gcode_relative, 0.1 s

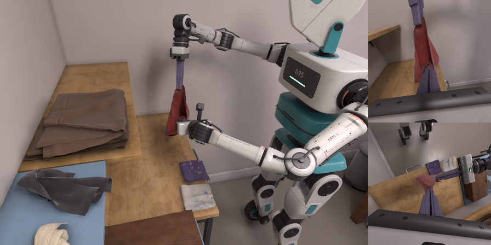R 583 -179 1135, 7 24 -97, 41 88 25, 2. L 575 -95 1002, 6 -91 -41, -100 -5 -3, 3. Base. Camera 764 756 1575, -18 -81 -55, -98 20 3

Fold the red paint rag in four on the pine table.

T1 G91 G1 X0.0 Y0.0 Z0.0 A0.0 B0.0 C0.0 S5.0
T2 G91 G1 X0.2 Y2.6 Z-0.5 A0.0 B0.0 C0.0 S15.8
